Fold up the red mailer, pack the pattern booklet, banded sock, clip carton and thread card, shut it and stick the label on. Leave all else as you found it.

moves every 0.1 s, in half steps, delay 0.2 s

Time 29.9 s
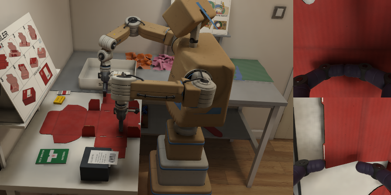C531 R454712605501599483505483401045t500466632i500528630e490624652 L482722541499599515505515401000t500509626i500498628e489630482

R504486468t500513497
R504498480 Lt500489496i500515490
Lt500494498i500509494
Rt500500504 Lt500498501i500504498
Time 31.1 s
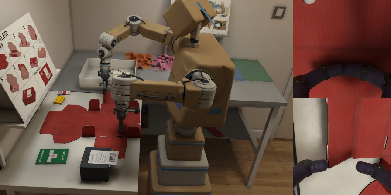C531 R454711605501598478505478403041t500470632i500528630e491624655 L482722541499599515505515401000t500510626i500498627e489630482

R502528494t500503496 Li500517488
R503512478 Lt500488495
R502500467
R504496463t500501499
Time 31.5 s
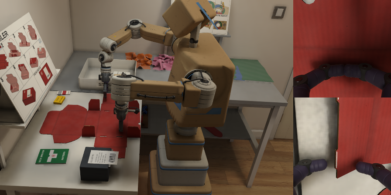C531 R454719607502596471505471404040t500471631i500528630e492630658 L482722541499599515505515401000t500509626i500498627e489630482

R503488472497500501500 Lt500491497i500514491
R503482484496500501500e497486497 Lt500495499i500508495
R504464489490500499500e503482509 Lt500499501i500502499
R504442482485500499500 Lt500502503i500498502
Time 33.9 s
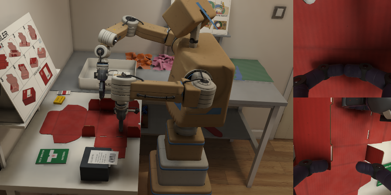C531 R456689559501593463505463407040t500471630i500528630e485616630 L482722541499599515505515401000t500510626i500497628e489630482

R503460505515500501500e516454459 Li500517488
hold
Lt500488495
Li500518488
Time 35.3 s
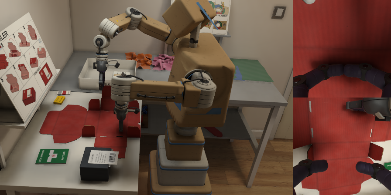C531 R456678561501597475505475403040t500471630i500528630e489605622 L482722541499599515505515401000t500510626i500497628e489630482

Ri500495500 L505426491506500502500t500512503i500483502
R504496501t500502500i500494500 L511412461501498509500t500519503i500479502
R509510497502500501500t500501500i500494500 L516426434499498515500t500517503i500477503e516444432
R525548489506500500500t500502500i500495500 L516446413501498517500t500509501i500486501e524452413
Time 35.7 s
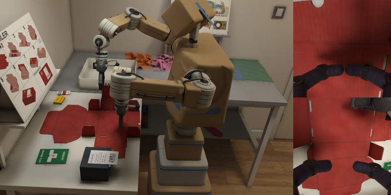C531 R456679562501597475505475403029t500477630i500523631e489605622 L482713540498598517505517402009t500516628i500491629e489626479

R537586483508500501500t500503500i500494500 L515460402501496517500e531468411
R542604480508500501500t500504500i500494500 L517470398499496516500
R537608483506500500500t500504500i500495500 L515480397497498516500
R527606490504500501500t500504500i500494500 L512502399497498509500
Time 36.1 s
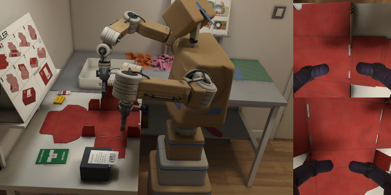C531 R461691559501598480505480402020t500480630i500516631e487609621 L485702521485597517505518402039t500529630i500473631e494616462

R516604495t500504500i500494500 L510524398
R508592501t500504500i500494500 L507540401
R504576501t500504500i500494500e497546489 L505550413
R501556503t500504499i500495499 L507572441499500502500
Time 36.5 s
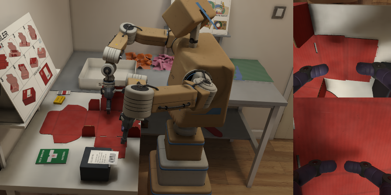C531 R465715557501598482505482402007t500485631i500509631e484626616 L487705497479596516505518402040t500528630i500472631e507621437

R501536503t500505499 L506578470
R501524503500500500500 L503558492
Rt500503503 L499528504
Ri500499501 L496508511
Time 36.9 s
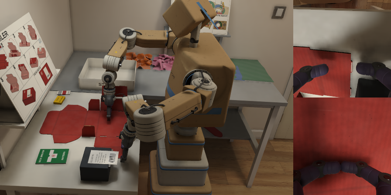C531 R465722557500599483505483402000t500490627i500505630e484630615 L488719489478596516505518402040t500528630i500472630e513630429

L499500516e484494516
Rt500502503 L500500519
L501498515
Rt500500503 L501490511
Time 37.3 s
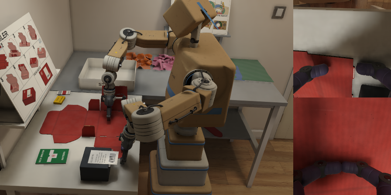C531 R465722558500599484505484401000t500492627i500506630e484630614 L487721491478596516505517402039t500528629i500472630e510632432

Rt500501501i500495498 L501484509t500499501
Rt500506498i500487492 L501478509t500498500
Rt500511494i500480486 L501472511t500497499
L499466515t500496499
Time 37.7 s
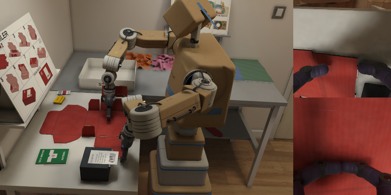C531 R465722557500599484505484401000t500492627i500505629e484630614 L487719492478596516505517402042t500531631i500472630e510631433

Rt500511495 L500462519t500495498
L498464525t500494498
L499466529t500492498
L500470532
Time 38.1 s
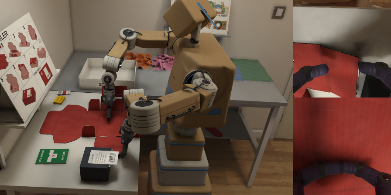C531 R465722558500599485504485401000t500492626i500503628e484630614 L487713494478596516505517402044t500533631i500472630e509627434

L498476531t500491498
R503518497 L499486523t500491498
Lt500491498
Rt500507497i500488492
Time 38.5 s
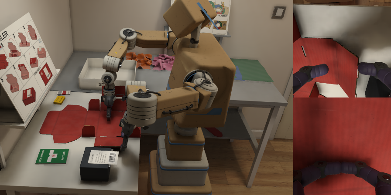C531 R465722558500599485504485401000t500492626i500503628e484630614 L487707498478596515505517402040t500529629i500472630e506621438

Rt500503500i500494497 Lt500495501
Rt500499502i500500501 Lt500498502
Rt500498502i500502501 L503502505t500499503
Rt500500502i500499499 L503512491504500499500t500500503
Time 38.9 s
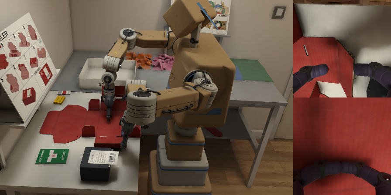C531 R465722557500599485504485401000t500492626i500503628e484630614 L487707498478596515505517402035t500524627i500472630e506621438

Rt500506499i500490494 L503524472509500499500t500501503
Rt500511496i500483488 L504534461517500499500t500502503
Ri500482487 L504540461521500501500t500501502
L503540472514500502500t500502501
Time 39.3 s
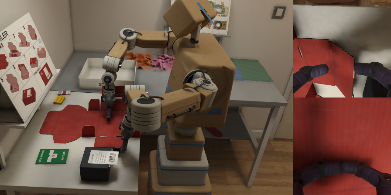C531 R465722557500599485504485401000t500492626i500504628e484630613 L487711493478595522505523403037t500526630i500472630e514627429

Rt500511495i500483488 L501536490506500502500t500502499
L501524511
Rt500512495i500482488 L500508525
L499498534
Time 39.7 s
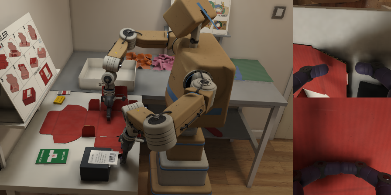C531 R465722558500599485504485401000t500492626i500503627e484630614 L487719490478594527505529404039t500528631i500472630e521633423

L501494536e466490527
Rt500511495i500483488 L499488527502500501500e479490518
Rt500508497i500487492 L499480515504500501500
Rt500504499i500493496 L502460513510500501500
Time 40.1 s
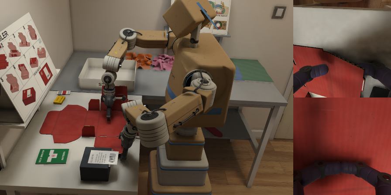C531 R465722558500599485504485401000t500492626i500503628e484630614 L487719496478593528505529405039t500528630i500472630e515634428

Rt500499502i500499500 L501440521516500501500
Rt500497503i500502502 L499430534521500501500
Rt500497503i500502501 L498432544521500501500
Rt500502501i500495497 L498440556516502501500
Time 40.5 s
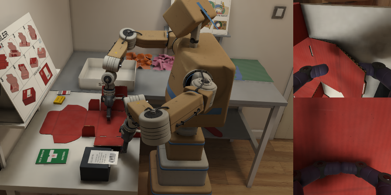C531 R465722557500599485504485401000t500491626i500504628e484630614 L487710500477591536505538407040t500529630i500472630e517631426

Rt500508497i500487491 L496450568
Rt500511495i500482487 L496466577498500499500e433458569
Rt500511496i500483488 L497480581488500498500e418452597
L497490581482500498500
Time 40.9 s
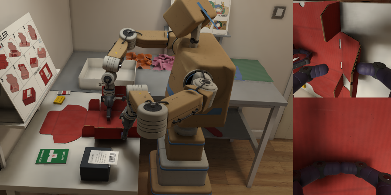C531 R465722557500599485504485401000t500492625i500503627e484630614 L486698514477587543504545411040t500529630i500472630e510623433

L498494577484500499500
L499496573
Rt500511495 L500496565502500501500t500499501
Rt500512495i500482488 L498502552508500501500
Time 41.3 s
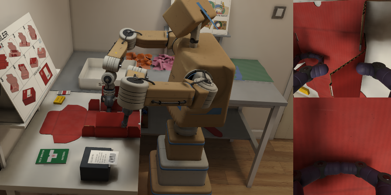C531 R465722558500599485505485401000t500492626i500503627e484630613 L485696528478592534505535407040t500528630i500472630e499617451

Rt500511495i500483488 L498506539510500501500
Rt500507497i500487492 L501498523508500503500
Rt500503499i500493496 L503484511
Rt500499502i500499500 L502468507498500499500
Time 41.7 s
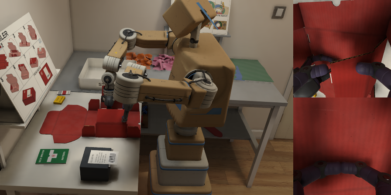C531 R465722558500599485504485401000t500492626i500503628e484630613 L485697538478590538505540408039t500528630i500472630e494618461

Rt500497503i500503502 L501454504494500500500
L501444496487500500500e512438521
Rt500502501i500495497 L502442486484500499500
Rt500508498i500486491 L502442486482500498500t500500499
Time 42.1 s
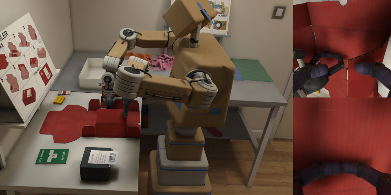C531 R465722557500599485505485401000t500491626i500505628e484630613 L485690539477591536504538407039t500528630i500472630e495613463

Rt500511495i500482487 L501446492482500498500t500501499
L499464497485500499500t500501500
Ri500483489 L500484500
Rt500511496i500483489
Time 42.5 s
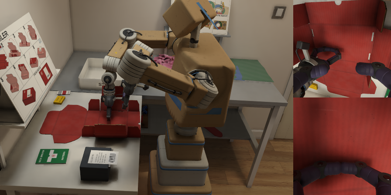C531 R465722558500599485505485401000t500492626i500503627e484630613 L485678537478595523505525403039t500528630i500472630e499599469

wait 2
Rt500511495i500482488
Rt500510495i500483488
Rt500507497i500487492 L501500498
Rt500503499i500493496
Rt500499502i500499500
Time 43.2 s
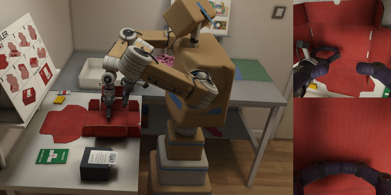C531 R465722558500599485505485401000t500492626i500503628e484630614 L485678536478595523505524403040t500529630i500472630e499599469

Rt500497503i500502502
Rt500497503i500502501
R503512499t500502500i500494496 L508504496499500497500t500494500i500505500
R503502499t500508497i500486490 L520518485495502490500
R503490499t500511495i500482487 L529530476492502485500i500505500
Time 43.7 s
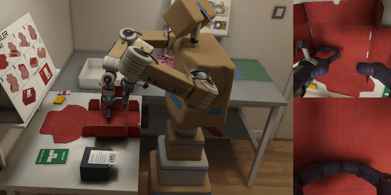C531 R465722557500599485505485401000t500491626i500505628e484630613 L485679536479595522505524403038t500527630i500473630e499599469

R503482499t500511495i500483488 L534534473493502483500t500498500i500505500
R506478500499494504500t500508496i500486490 L537534472493502483500t500499500i500505500
R510482501502484507500t500497500i500500497 L538534473493504483500t500498500
R512490502505476510500t500483504i500519502 L537536472491504482500t500497500i500503500
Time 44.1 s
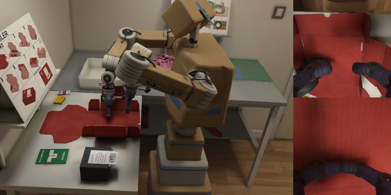C531 R465720557501599483505483402000t500493627i500504628e484629615 L490685531489598518506519402027t500522630i500479630e498602468

R512496502506470513500t500479504i500524503 L536536474492502480500t500501500i500501500
R512496502506470513500t500481503i500524503 L532536475493502483500t500498498i500505498
R512496502506470513500t500489502 L531540476492502485500t500498500i500501500e491526495
R512496502506472513500 L525544481494502487500t500497499i500504499e491528501
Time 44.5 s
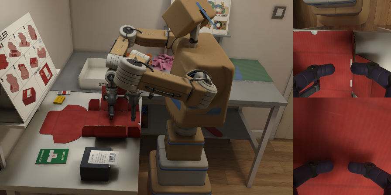C531 R467719557495599487527489404033t500473630i500523630e484625614 L499694524503599512505512401022t500521630i500482630e495609465

R512496502506472513500 L519550487497502491500t500499501i500498501
R511500504506472513500 L510548495
R511512504506474513500t500501498 L504542499498500499500
R509520503506480508500 L502534501t500495500i500504500
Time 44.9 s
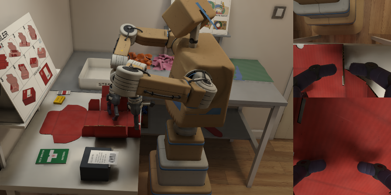C531 R469718558488599490546496411045t500468632i500530630e485623612 L503704521510599510505509401019t500519630i500483630e493615465

R506522502e499508491 L502526501
R502518501499498502500 L502516501t500495500i500505500
R502520501 L502506501t500497500i500505500
R502522501t500500502i500500503 Lt500497500i500504500
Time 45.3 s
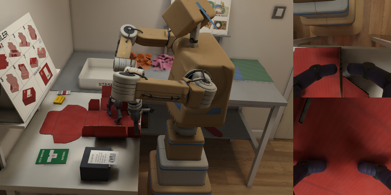C531 R470722558485598490554500416044t500469629i500530628e485624610 L503710521510599509505508400011t500514630i500487630e492620467

Ri500501504 Lt500497500i500505500
R503520503t500500504i500501505 Lt500496500i500505500
Lt500496500i500505500
Rt500500505i500501506 L497496503t500496500i500504500
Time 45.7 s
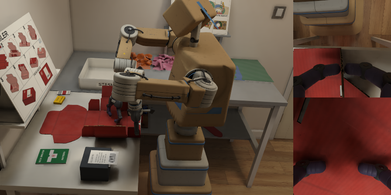C531 R470722558485598490554500416045t500469627i500530627e485624610 L503710521510599509505508400002t500510630i500492630e492620467

Rt500500505 L491490508498500499500t500497497i500506496
Ri500501507 L482484509494500500500t500492494i500514490
Rt500500505 L473482504492500499500t500488489i500521483
Rt500500505i500502507 L477484501494500500500t500488491i500520485
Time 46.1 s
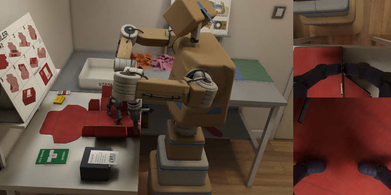C531 R470722558485598491554500416044t500469628i500530628e485624610 L502709522510599508505508400000t500509630i500493631e492619467

Rt500500505i500502507 L485490499t500487491i500521485
Rt500499505i500502507
Rt500499505
Rt500499505
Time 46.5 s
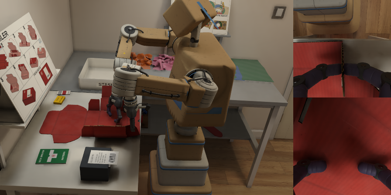C531 R470721558485598490554500416044t500469630i500530630e485624610 L498708522511599505505504400000t500508630i500494630e492617470

Ri500503507 L490494499497500501500
Rt500499505 L475490498494500500500
L461490498491500501500
Rt500499505 L454494498489500501500e500482532
Ri500504507 L453500497489500501500e502478539
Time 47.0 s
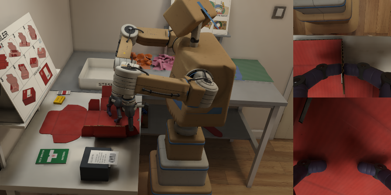C531 R470721558485598490554500416044t500469630i500530630e485624610 L495707522511599502505502400000t500508630i500494630e492617471

L453506495489500501500e501482540
Ri500504506 L453512495489500503500
Rt500498504 L458518494489500503500
L464522494489500503500
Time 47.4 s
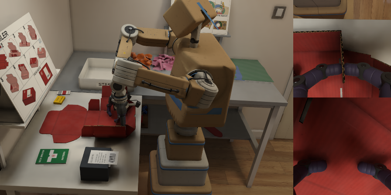C531 R470721558485598490554500416044t500470631i500530631e485624610 L486707522512599495505495400000t500508629i500494630e492613478

Ri500505506 L470522496489500501500
L476522496491500501500
Rt500497504 L482520496
L489514496t500492495i500513492
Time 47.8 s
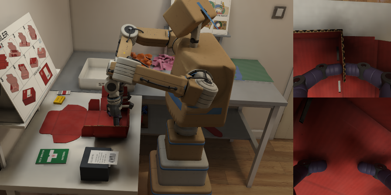C531 R470721558485598490554500416044t500470630i500530631e485624610 L479711521512599489505488401000t500508629i500494630e491615486

L493506496t500499500i500502500
L497496497497500501500t500502500i500498500
Rt500497504 L499482497t500504500i500496500
Ri500506505 L494462498499500502500t500509500i500490499
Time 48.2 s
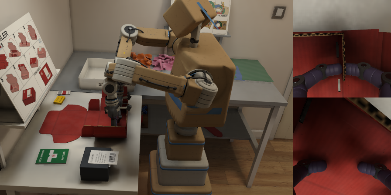C531 R470721558485598490554500416044t500470630i500530631e485624611 L477713521511599488505487401000t500509630i500493631e491617488

L484434497502500507500t500511500i500489500
L463430496506500513500t500506500i500492500
R504526501t500496504i500506506 L435452493512500521500t500501500
L410478491516500528500i500499500
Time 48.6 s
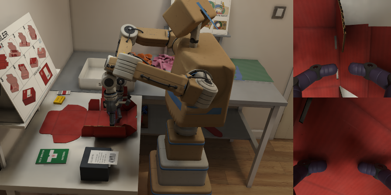C531 R470721558485598490554500416044t500470630i500530630e485624611 L474703521508599488505488401019t500519630i500484630e492612487

L400490490517500533500e502498469
Ri500507506 L400494490517502533500e501502471
L400494490517502533500
Rt500496505 L418494492514500528500
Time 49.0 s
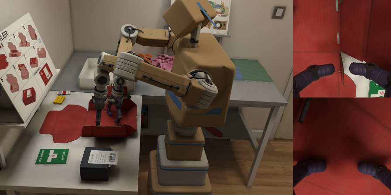C531 R470721558485598490554500416044t500469630i500530630e485624610 L452698519486599501506502400020t500518630i500482630e493608480

L455496496
Ri500508507
L502500501501500503500
hold
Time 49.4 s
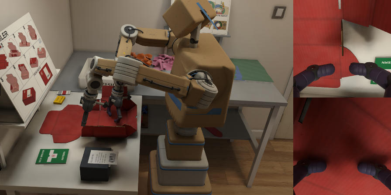C531 R470721558485598490554500416044t500469630i500530630e485624610 L441698518474596507505508400020t500518630i500482630e493610476

hold
Ri500509507 L499522502
L497546503500502500500
L497554501
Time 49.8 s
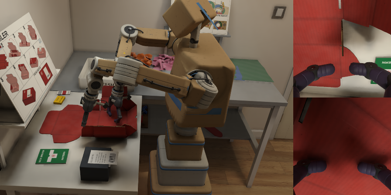C531 R470721558485598490554500416044t500469630i500530630e485624610 L441699518474596507505509401020t500518630i500482630e493611476

Rt500495505 L500546500t500495500i500505500
L502532501
Ri500510507 L502518501i500505500
Lt500497500i500505500
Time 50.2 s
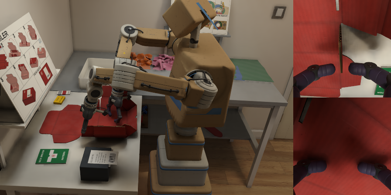C531 R470721558485598490554500416044t500469630i500530630e485624610 L440709519474596508504509400016t500516630i500484631e491617477

Lt500497500i500505500
Lt500497500i500505500
Ri500511507 Lt500496500i500505500
Lt500496500i500505500
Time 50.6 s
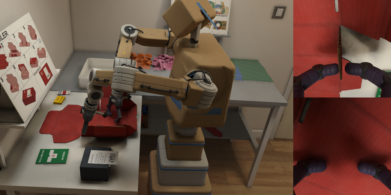C531 R470721558485598490554500416044t500469630i500530630e485624610 L440710519474596508504509400006t500512630i500490631e491618477

L504498501t500496500i500505500
L509492505497500501500t500499498i500504497
Rt500494506 L516488508494500500500t500493494i500512491
L525484508492500499500t500488490i500519484
